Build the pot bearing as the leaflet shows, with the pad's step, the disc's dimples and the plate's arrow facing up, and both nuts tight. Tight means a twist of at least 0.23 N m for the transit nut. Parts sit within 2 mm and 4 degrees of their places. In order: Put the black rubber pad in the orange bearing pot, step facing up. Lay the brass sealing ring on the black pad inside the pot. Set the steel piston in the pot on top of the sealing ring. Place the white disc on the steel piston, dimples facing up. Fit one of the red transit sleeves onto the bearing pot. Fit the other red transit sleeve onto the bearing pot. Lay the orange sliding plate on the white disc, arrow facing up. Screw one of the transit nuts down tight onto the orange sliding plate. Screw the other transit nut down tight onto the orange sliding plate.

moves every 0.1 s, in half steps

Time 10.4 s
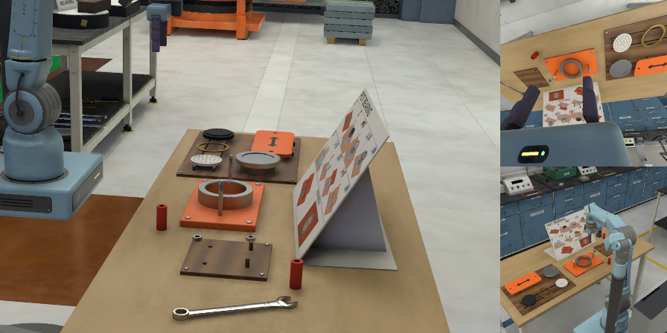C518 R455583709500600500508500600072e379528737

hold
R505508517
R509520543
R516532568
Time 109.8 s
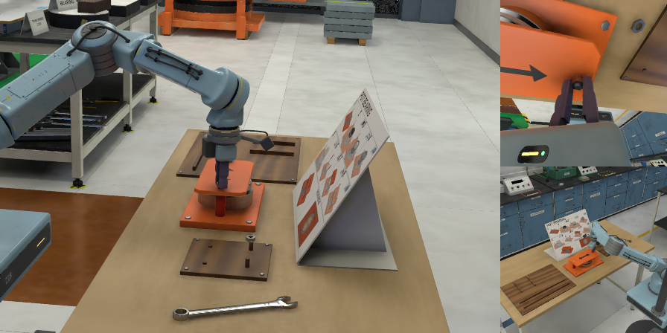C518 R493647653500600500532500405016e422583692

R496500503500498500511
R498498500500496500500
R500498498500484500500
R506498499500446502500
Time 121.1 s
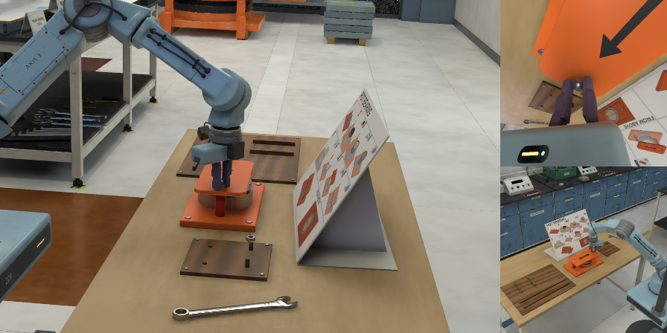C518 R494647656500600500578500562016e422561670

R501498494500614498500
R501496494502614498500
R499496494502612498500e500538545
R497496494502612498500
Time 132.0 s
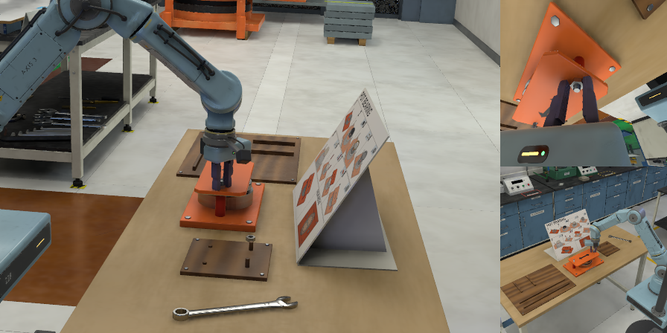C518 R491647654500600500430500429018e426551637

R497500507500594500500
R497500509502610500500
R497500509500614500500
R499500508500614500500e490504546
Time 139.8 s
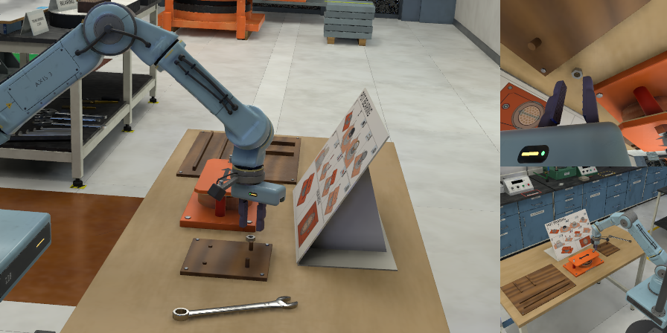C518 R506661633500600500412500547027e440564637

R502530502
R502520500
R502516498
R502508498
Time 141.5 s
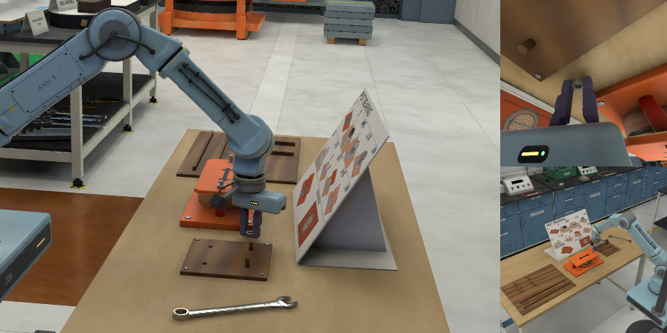C518 R507662633500600500409500541016e441566636

R495418521500456500500
R494410538500446500500
R492414558500442500500
R489430577500442502500
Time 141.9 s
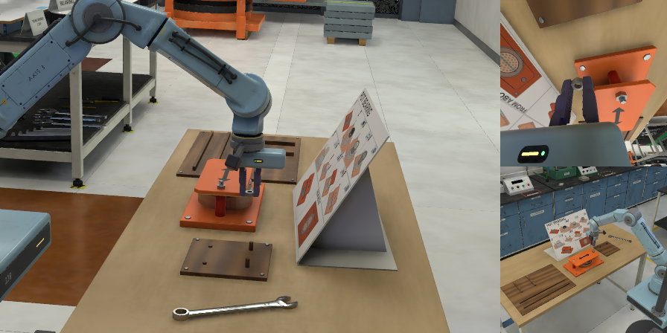C518 R505644643501600500400501502016e434557636

R485448592498440502500e477484530
R483458600500440500500e482490536
R483474604500440500500
R485484604500440500500
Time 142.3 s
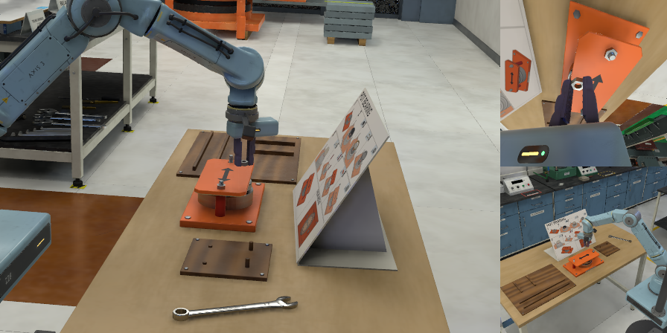C518 R501636665500600500410500457016e430555642

R482492609500440500500
R482498609500442500500
R482506609500440502500
R483510602500442500500
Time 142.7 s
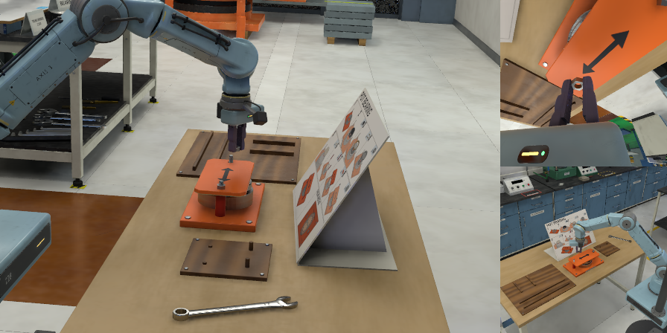C518 R497636689500600500439500421016e431559651

R485512588502452500500
R489510569502462500500
R496508537500480500500
hold
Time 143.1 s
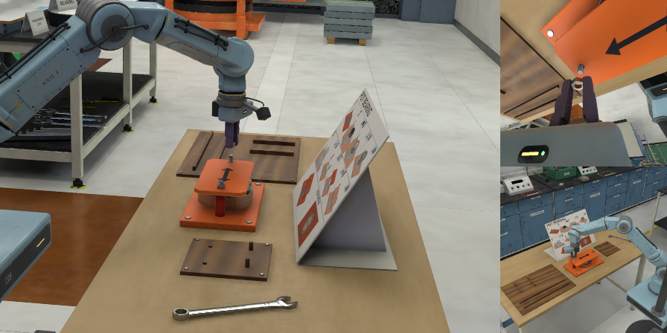C518 R495638701500600500459500409016e432563657

R500500500500500500500
R500500498
R500502500
R499512496
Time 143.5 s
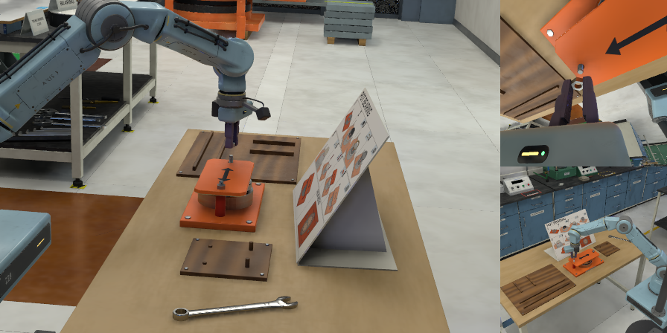C518 R495638701500600500459500409016e432563657

R501524494
R501526496
R500520498
R498512498
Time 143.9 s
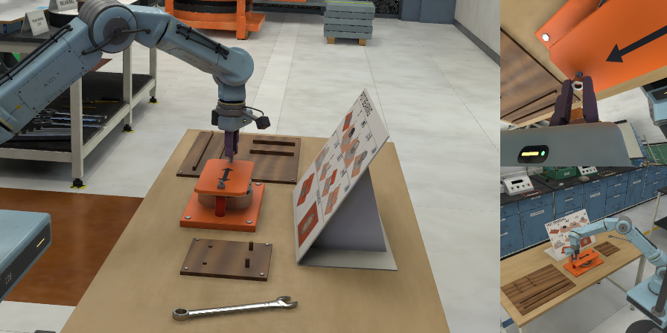C518 R495643700500600500459500409016e433564657

R500508500
R500506500
hold
hold
R500504500
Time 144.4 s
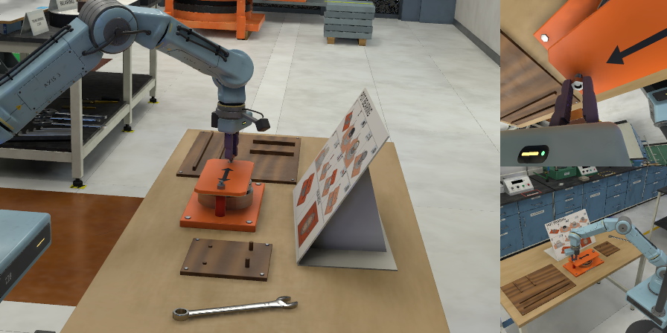C518 R495644700500600500459500409016e434564657

R500510500
R500512500
R500508500500506500500
R496504501500546500500
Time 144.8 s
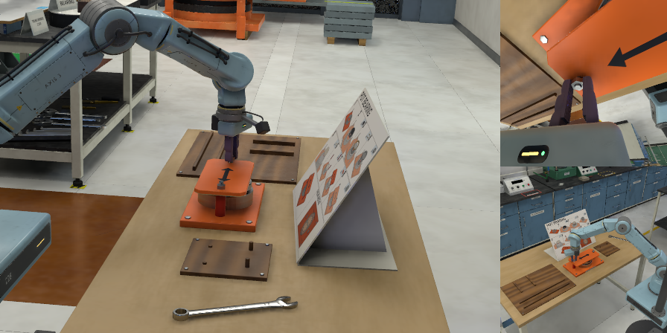C518 R496646700500600500457500410016e434565657

R494504503500586500500e482496527
R493504505500604500500
R495504507500610500500
R495504507500612500500
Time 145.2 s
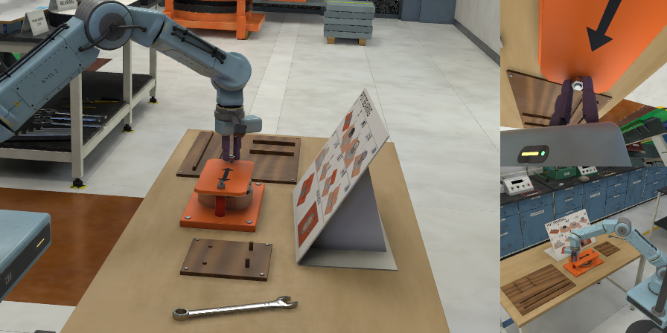C518 R495646701500600500412500452016e430564663

R497504509500610500500
R499504508500614500500
R501502508500612500500e482508540
R503502508500614500500
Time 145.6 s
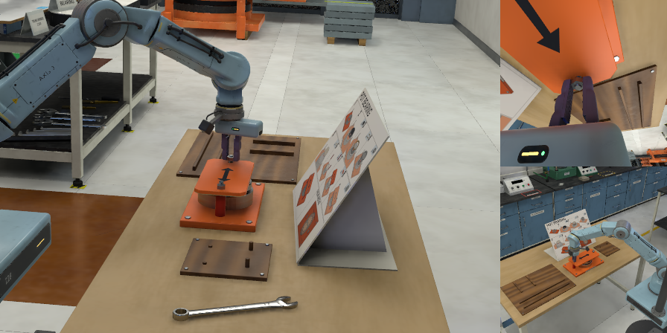C518 R494646703500600500410500543016e427565670

R503502508500616500500
R505502505500616498500
R507502505500616498500
R507502503502614500500
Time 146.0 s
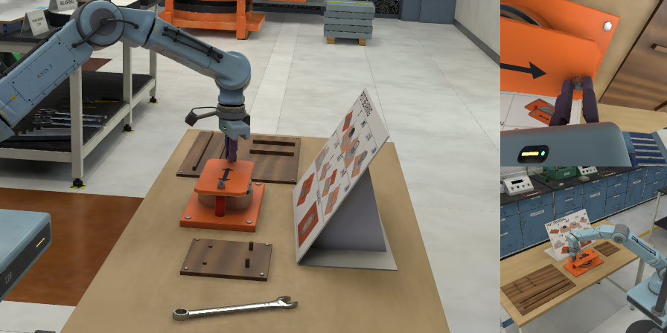C518 R496646704500600500475500597016e424568677

R506502501502616500500e488522535
R506502499500612498500
R506502497500614498500
R505502495502614500500
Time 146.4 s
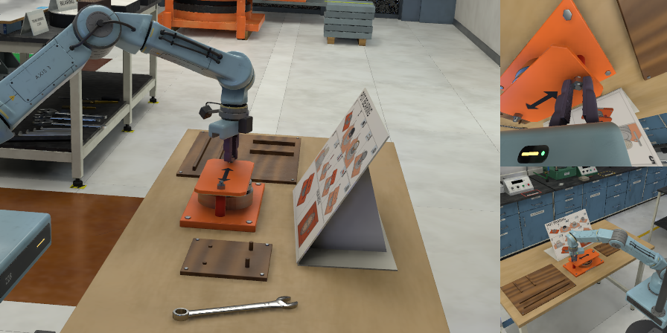C518 R497646704500600500559500581016e422573684

R503502495502616500500
R501502494502614498500
R499502494502612498500e486526535
R497502492500616500500
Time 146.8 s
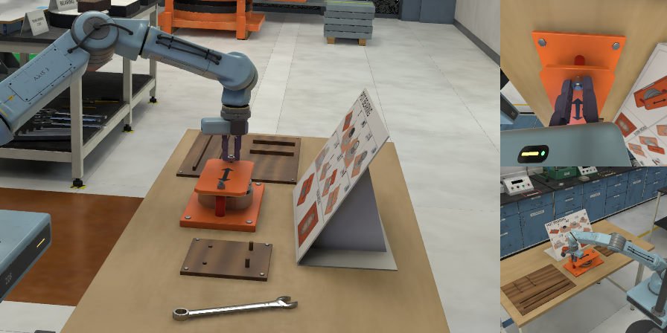C518 R498646702500600500600500507016e420578691

R495502493500614500500
R493502493502614498500
R491502495502614498500
R491502497500580500500
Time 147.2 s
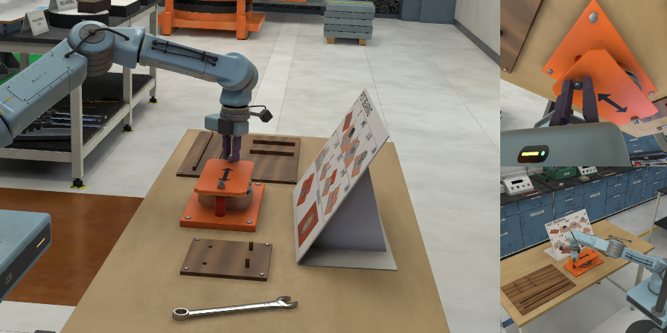C518 R498646701500600500570500429016e417584697

R494500499500534500500
hold
hold
R498500500500496500511
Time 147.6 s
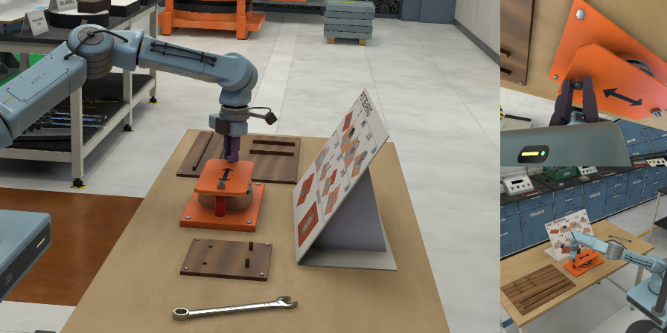C518 R498646700500600500558500419016e417586698

R500500498500484500500
R504500501500446500500e506490489
R507500505500408502500
R508500509498392502500
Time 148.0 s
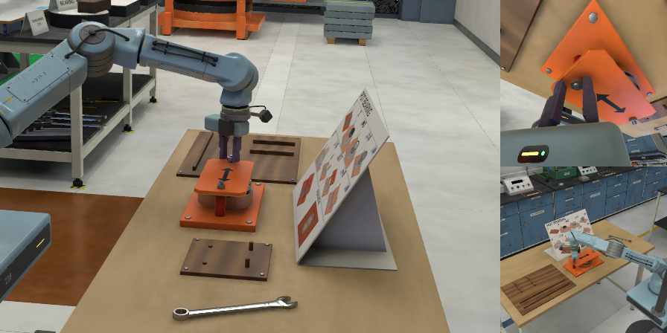C518 R498646700500600500578500438027e418583695

R506500509498390500500
R502500512500390500500
R498498513500388502500
R496498511498392502500
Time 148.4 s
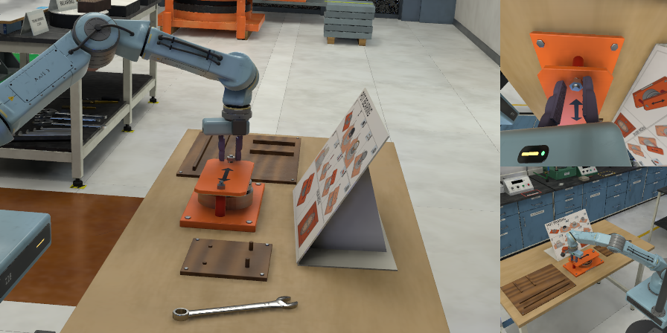C518 R499646703500600500596500528027e421577689

R495500509498390500500e506480479
R493500507500390500500e505480481
R491500506500388502500
R489500504498390502500
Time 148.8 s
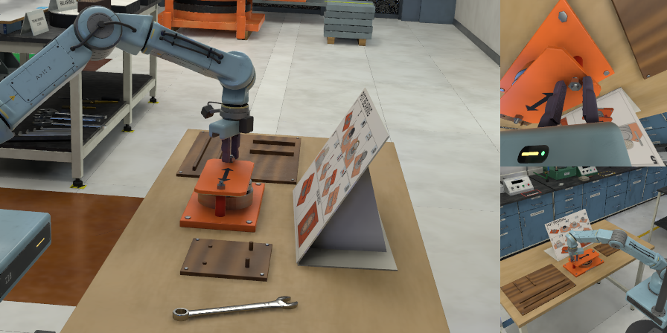C518 R498646705500600500552500585027e423573683

R488500502498388500500
R488500500500390500500
R489500496500392500500
R491500493500390500500
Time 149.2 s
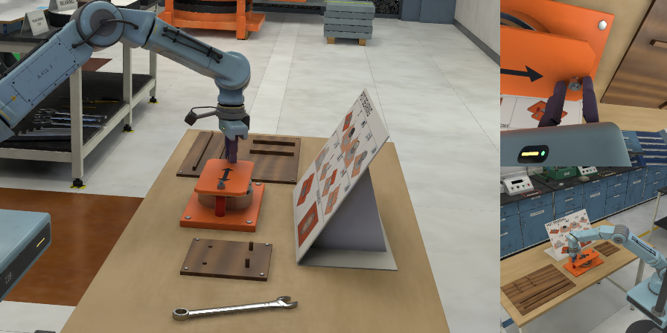C518 R495646705500600500471500596027e424568676

R491500493500388500500e507484470
R492500489498388500500
R494500489498392500500
R498500488500388502500
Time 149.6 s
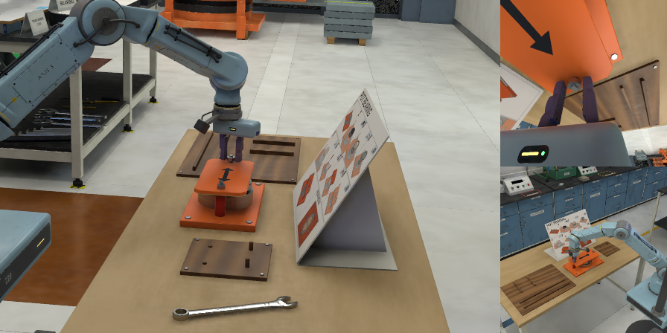C518 R493646703500600500405500531027e427565669

R500500488500390502500
R502500487500390500500
R504500489500392500500
R507500491500392500500e516500473
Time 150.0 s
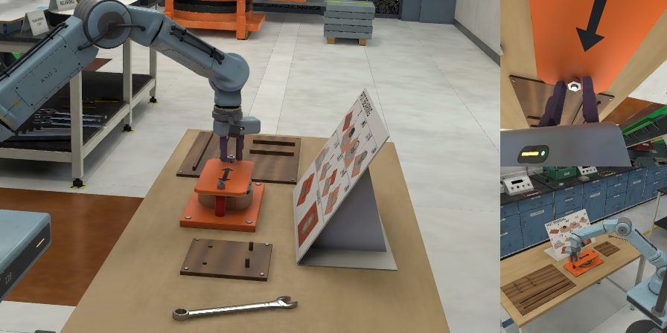C518 R493646701500600500414500450027e431564661

R509502492500398500500e516504477
R508502497500422500500
R506500501500454500500
R503498504500478500500
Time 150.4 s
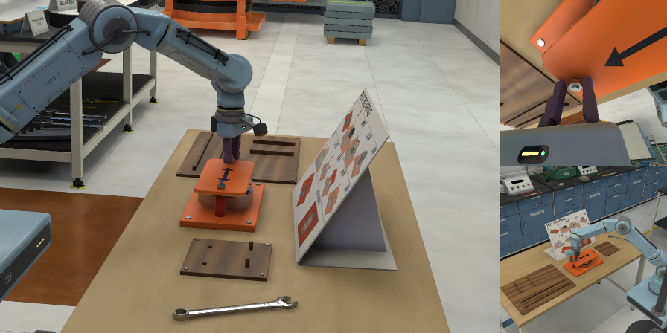C518 R495646700500600500453500412027e434565657

R502500502
hold
R500500500
R500500500500500500473
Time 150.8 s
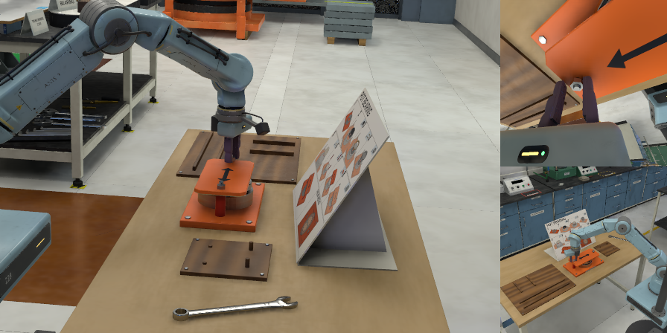C518 R495646700500600500459500409027e434565657

R500500502500506500500
R498500502500516500500
R496500503502548500500
R494500503502586500500
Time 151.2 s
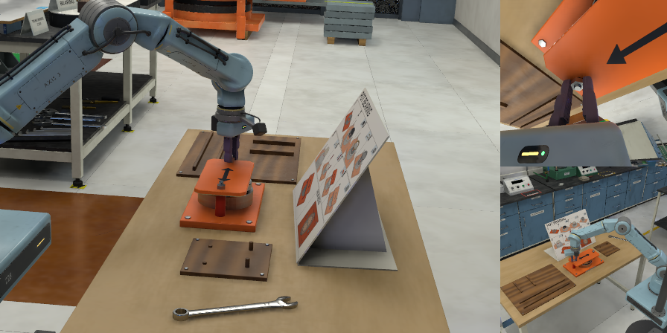C518 R495646701500600500443500418016e433565658

R495500505500604500500
R495500507500610500500
R497500507500612500500
R497500509500612500500e480504538
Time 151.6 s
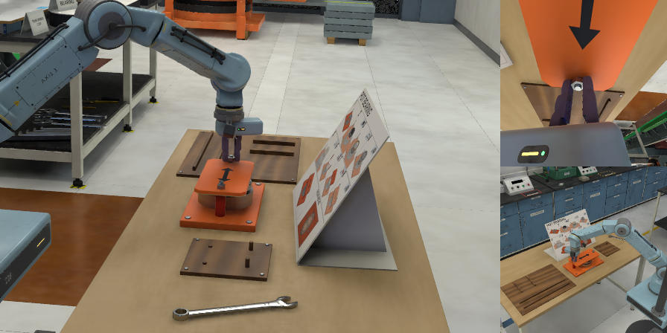C518 R494646702500600500401500485016e430564664

R499500508500612500500e480506540
R501500508500612500500e484508535
R503500508500614500500e486512535
R503498506500614500500
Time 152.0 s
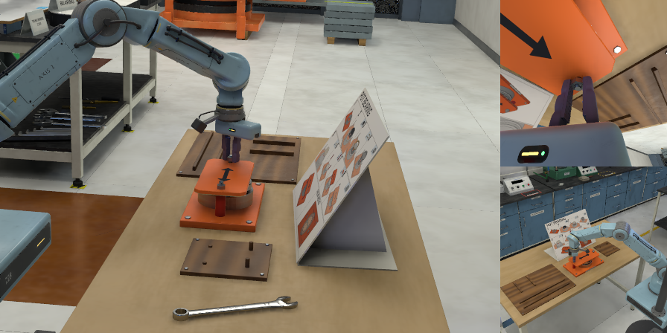C518 R495646703500600500425500566016e426566673

R505498505500610498500
R505498503500610498500
R507498503502612498500
R506498501502612500500
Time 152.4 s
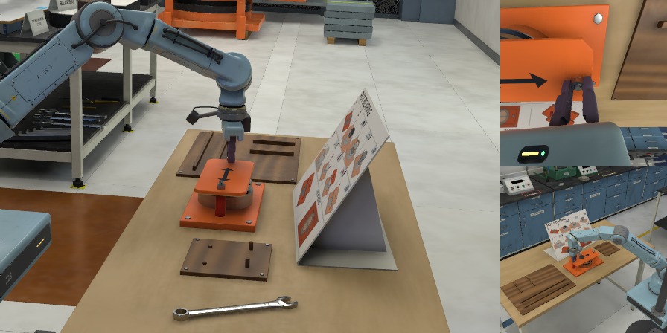C518 R496646704500600500490500599016e424570679

R506498499500612500500e488522535
R506498497500612500500
R503498495502612498500
R503498495500612498500
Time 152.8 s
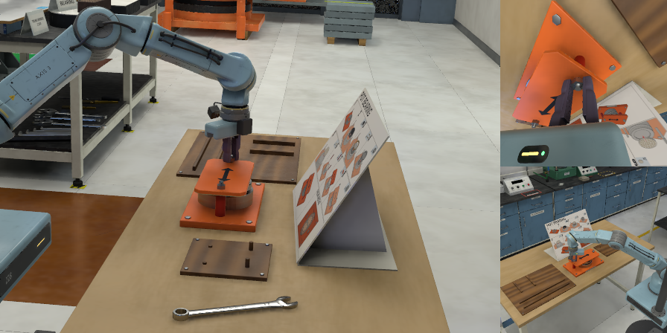C518 R498647704500600500569500573016e421574686

R501498494500614500500
R499498494502614500500e487526531
R497498494502614498500
R495498495502612498500
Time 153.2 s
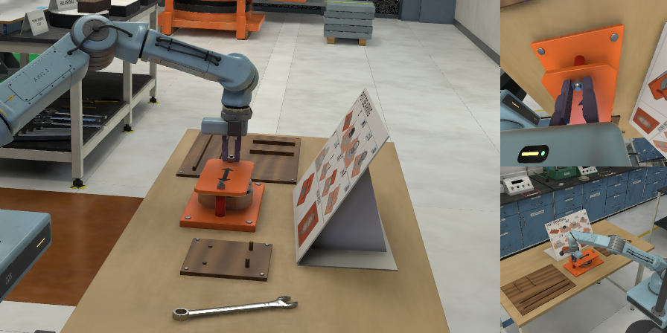C518 R499647702500600500599500485016e419580693

R493498495502614498500
R493498495502612498500
R493498497502576498500
R494498501500532500500
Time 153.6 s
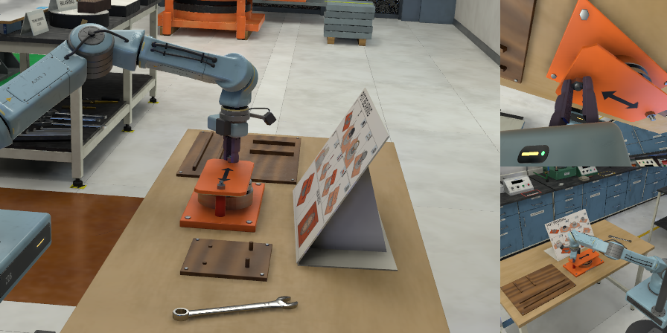C518 R498647700500600500561500421016e417585698

hold
R496498503500500500500
hold
R496498503500498500511
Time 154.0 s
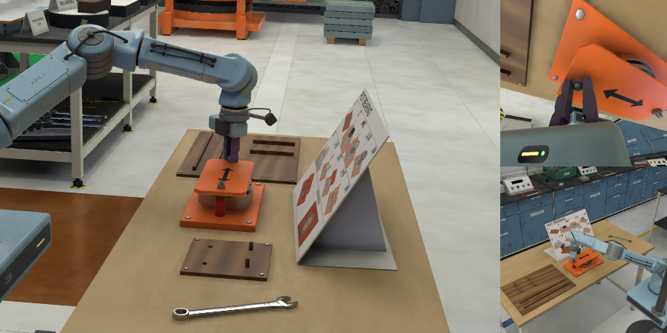C518 R498647700500600500558500418016e417586698

R498498500500496500500
R500498500500490500500
R502500502500458502500e507492491
R507500503500418502500
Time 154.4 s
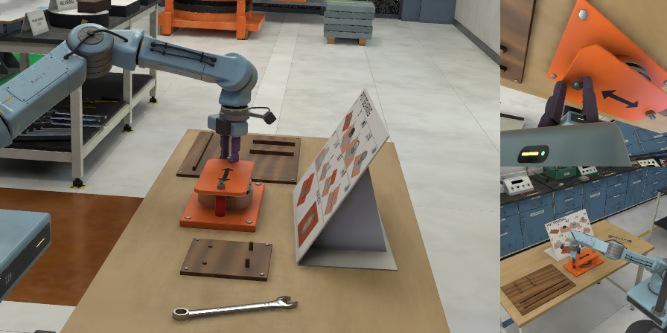C518 R498646700500600500568500427027e417585697

R507500507498394502500
R506500509498386502500
R502502512500386502500
R500500510500390500500
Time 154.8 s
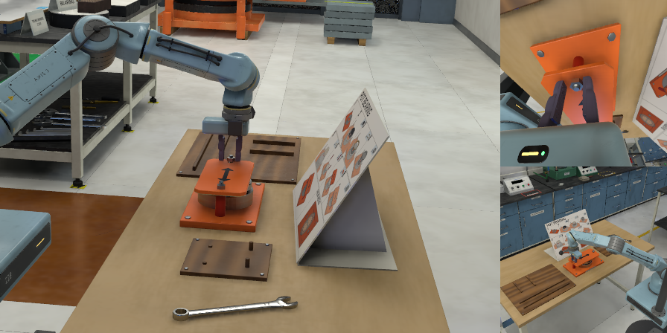C518 R499647703500600500600500501027e421579691

R497500509500390500500e508480476
R495500509498390502500
R493500509498390500500
R491500508500390500500
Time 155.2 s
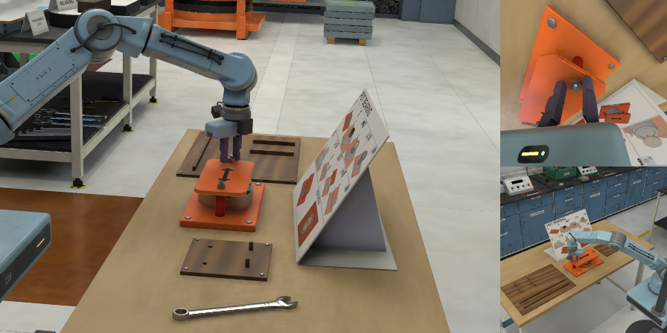C518 R498647704500600500573500568027e422574685

R489500506500388500500
R490500502498392500500
R490500500498392500500
R489500498498390502500e506482475
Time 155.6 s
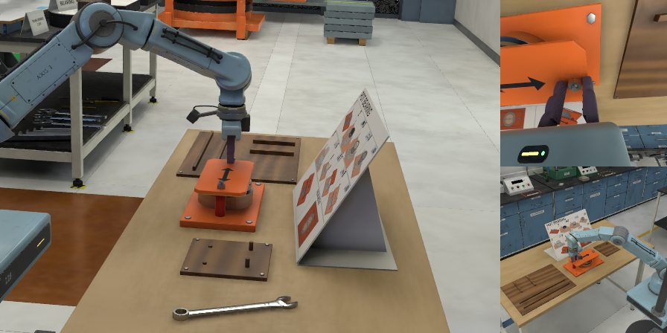C518 R496646705500600500497500600027e424569678

R489500494498390502500e505482473
R489500494500390500500e507482468
R492500489500390500500e508484466
R494500491500392500500
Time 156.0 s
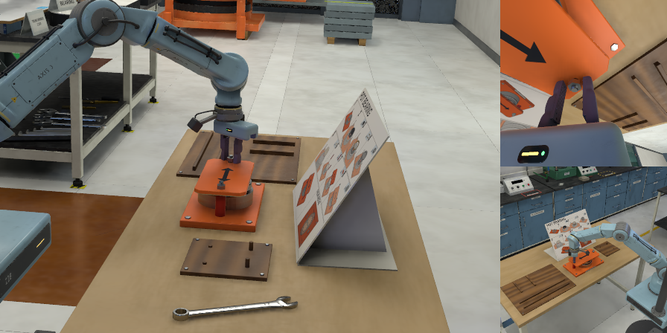C518 R494647704500600500418500557027e426566672

R496500489500388500500
R500500486500390500500
R502498487500390500500
R504500489500388502500
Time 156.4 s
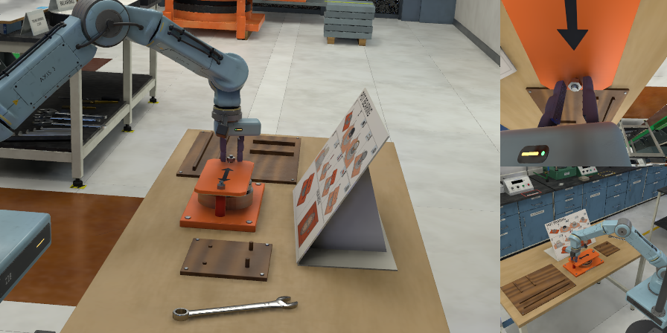C518 R493646701500600500403500475027e429564663

R507502491500392500500
R509502490500394500500e516502475
R507500495500412500500
R506500501500444500500
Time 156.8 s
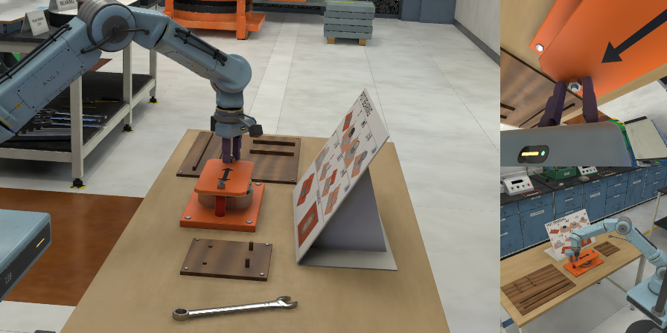C518 R495646700500600500448500415027e433564658

R505500503500472500500
hold
hold
R500500500500502500473
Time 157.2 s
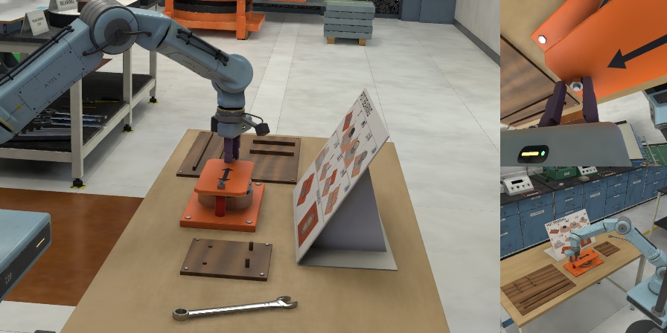C518 R495646700500600500459500409027e434565657

R500500500500506500500
R500500502500518500500
R499500504500554500500
R497500505500588500500
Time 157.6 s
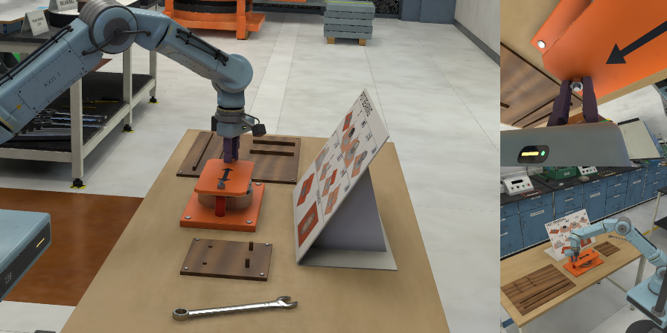C518 R495646701500600500441500419018e433565659

R497500507500604500500
R497500507500610500500
R499500506500610500500
R499500508500614498500
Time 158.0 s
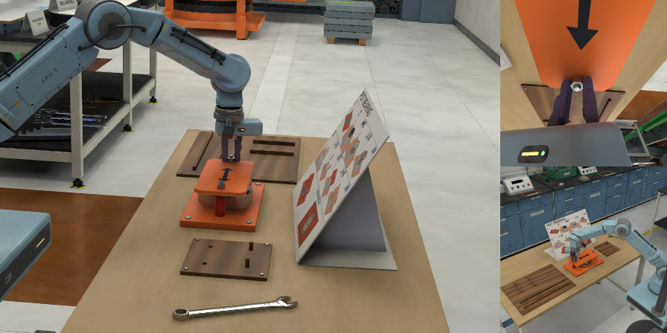C518 R494647702500600500401500487017e430565665

R501500508500612498500e480506540
R503498508500612500500e482510540
R505498505500612500500e484512537
R505498505500614500500
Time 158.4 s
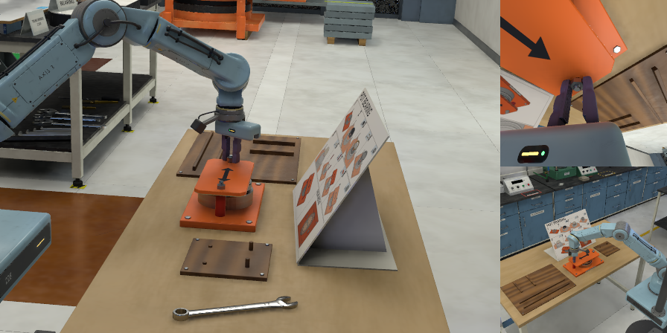C518 R495647704500600500425500566017e426566673

R507498503500614500500
R507498503500612500500
R506498501500612498500
R506498499500612498500
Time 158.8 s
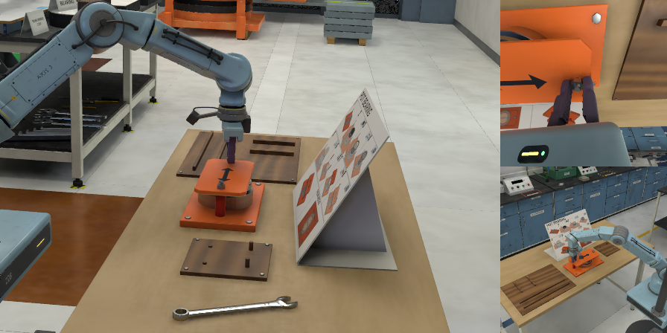C518 R496647704500600500492500600017e423570680

R506498497500614500500
R506498497500614500500
R505498495500614500500e490526534
R503498493502612500500
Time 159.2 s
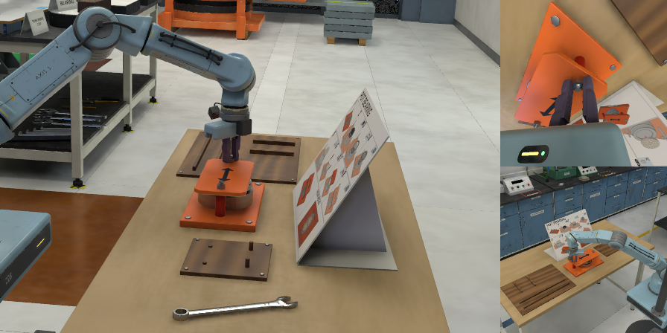C518 R498647704500600500578500563016e421575686

R501498494502612498500
R499498492502612500500
R497498492502614500500
R495498493500614498500e485530533
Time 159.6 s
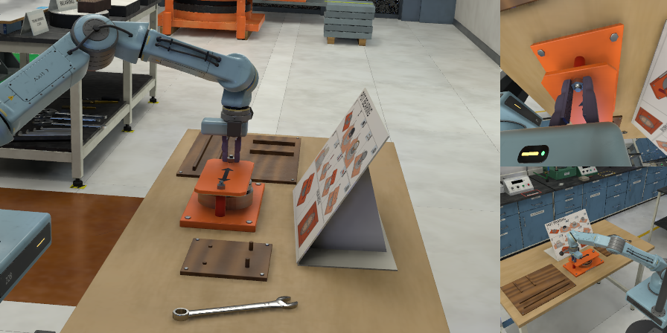C518 R499647702500600500598500482016e419580692

R493498493500612498500e483532533
R491498495502610498500e485530531
R491498497502574498500
R494498499500530500500
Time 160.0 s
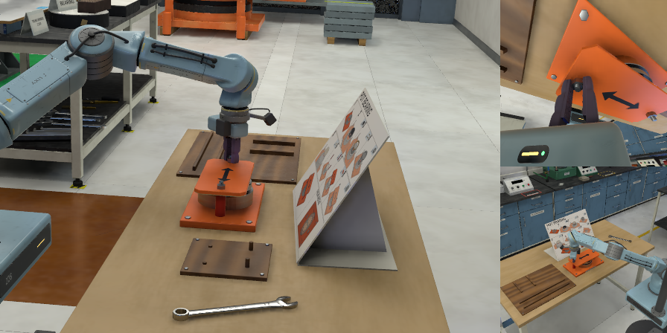C518 R498647700500600500560500420016e417586698

hold
R496498501500498500500
hold
R496498501500498500511
R496498501500494500500
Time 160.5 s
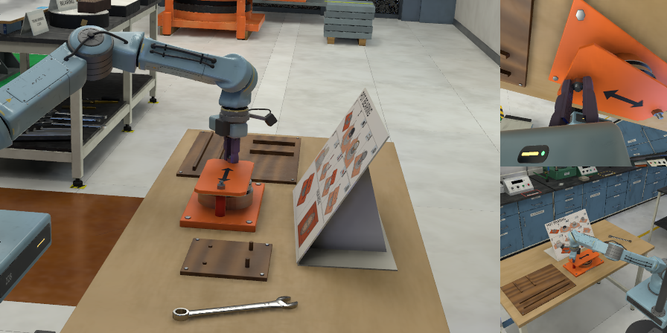C518 R498647700500600500558500418017e417587698

R500498498500488500500
R502500502500456502500
R507500503498414502500
R508500509498392502500
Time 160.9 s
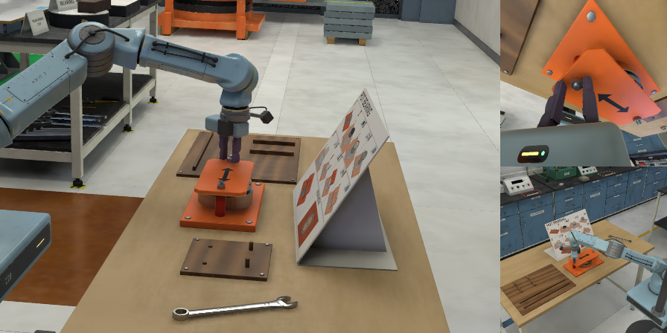C518 R499647701500600500582500442027e418583695

R506500511500388502500
R502500510500390502500
R500500510498388500500e508480478
R498500511498390500500e507482481
